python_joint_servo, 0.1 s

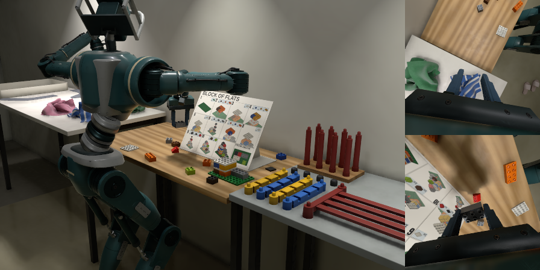R joints 88 34 -92 130 -99 80 32, 318 -53 147, 7 16 -99, -91 42 0, 49. L joints 98 102 -70 98 114 -113 -70, 285 501 322, 9 -33 -94, -97 -24 -1, 40. Torso joints 338. Base. Camera -785 -1367 584, 66 70 -28, 73 -69 -1
right.servo_j([1.528, 0.592, -1.612, 2.277, -1.727, 1.398, 0.557])
right.gripper.move(0.049)
left.servo_j([1.715, 1.777, -1.213, 1.719, 1.989, -1.966, -1.216])
left.gripper.move(0.040)
torso.move(0.338)
base.move(0.000, 0.000, 0.000)

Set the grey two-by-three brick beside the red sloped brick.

right.servo_j([1.479, 0.406, -1.646, 2.227, -1.814, 1.398, 0.700])
right.gripper.move(0.039)
left.servo_j([1.715, 1.777, -1.214, 1.719, 1.990, -1.966, -1.216])
